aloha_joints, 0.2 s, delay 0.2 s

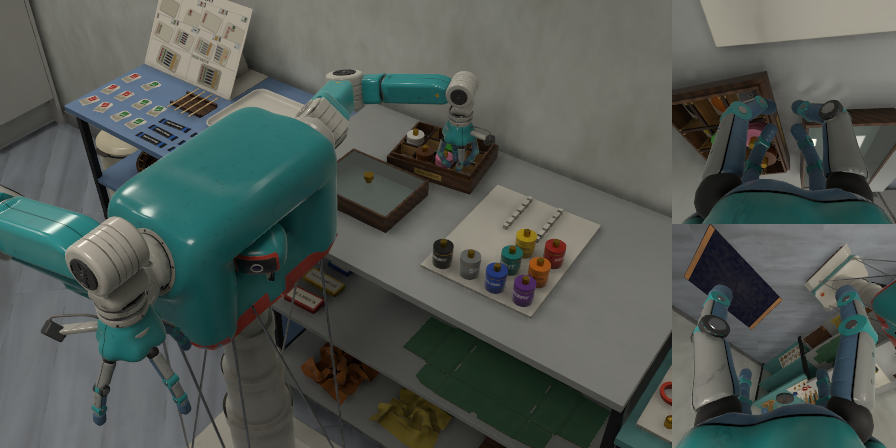R joints 9 146 3 85 -34 102 92, 309 -459 1306, 0 0 -100, 0 100 0, 126, tips 0 -73 123, 72 0 123, 0 72 123, -72 0 123. L joints -44 60 49 108 -106 99 -66, 142 659 911, 1 1 -100, 65 -76 0, 28, tips 0 21 123, 21 0 124, 0 -21 123, -20 0 123. Torso joints 454. Base. Camera 916 -809 2109, -48 59 -65, 80 60 -3
[-0.760, 1.044, 0.859, 1.885, -1.848, 1.723, -1.152, 0.22, 0.000, 0.021, 0.123, 0.021, 0.000, 0.124, 0.000, -0.021, 0.123, -0.020, 0.000, 0.123, 0.151, 2.556, 0.045, 1.490, -0.586, 1.786, 1.609, 1.00, 0.000, -0.073, 0.123, 0.072, 0.000, 0.123, 0.000, 0.072, 0.123, -0.072, 0.000, 0.123, 0.454, 0.000, 0.000, 0.000]

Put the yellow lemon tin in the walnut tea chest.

[-0.506, 1.240, 0.574, 1.858, -1.799, 1.688, -0.869, 0.23, 0.000, 0.021, 0.123, 0.021, 0.000, 0.124, 0.000, -0.021, 0.123, -0.020, 0.000, 0.123, 0.149, 2.557, 0.046, 1.487, -0.586, 1.788, 1.608, 1.00, 0.000, -0.073, 0.123, 0.072, 0.000, 0.123, 0.000, 0.072, 0.123, -0.072, 0.000, 0.123, 0.453, 0.000, 0.000, 0.000]
